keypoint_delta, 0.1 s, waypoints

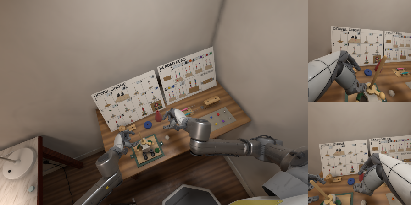R -12 736 339, -61 79 -2, -4 0 100, 17, tips 15 27 134, 16 74 135, 7 47 80, -11 44 72. L -184 815 288, 58 76 30, 47 0 -88, 27, tips 14 -21 134, 16 -81 135, 7 -47 80, -11 -43 71. Camera 983, -8 84 53, 100 9 0

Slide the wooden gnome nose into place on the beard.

R477548469511501473499502481t500500500i499500500m501500500r500500500 L486536577507496476515496490t500500500i500500500m500500500r500500500
